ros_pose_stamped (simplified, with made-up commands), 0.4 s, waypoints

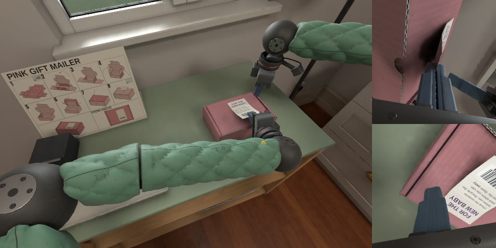R 885 -189 127, 2 0 -100, -82 57 -2, 0. L 801 -128 106, 90 -18 -40, 41 4 91, 0. Base. Camera 482 161 579, 59 -9 -80, -23 -97 -6
right_pose: {position: {x: 0.8849, y: -0.1888, z: 0.1272}, orientation: {x: -0.464, y: 0.886, z: -0.004, w: 0.010}}
right_gripper: {position: 0.0000}
left_pose: {position: {x: 0.8013, y: -0.1284, z: 0.1060}, orientation: {x: 0.614, y: 0.566, z: 0.323, w: 0.445}}
left_gripper: {position: 0.0003}
base: {forward: 0.0000, left: 0.0000, turn_left: 0.000}

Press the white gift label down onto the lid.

right_pose: {position: {x: 0.8914, y: -0.1271, z: 0.1071}, orientation: {x: -0.464, y: 0.886, z: -0.004, w: 0.012}}
right_gripper: {position: 0.0003}
left_pose: {position: {x: 0.7998, y: -0.1290, z: 0.0986}, orientation: {x: 0.615, y: 0.566, z: 0.323, w: 0.445}}
base: {forward: 0.0000, left: 0.0001, turn_left: 0.000}
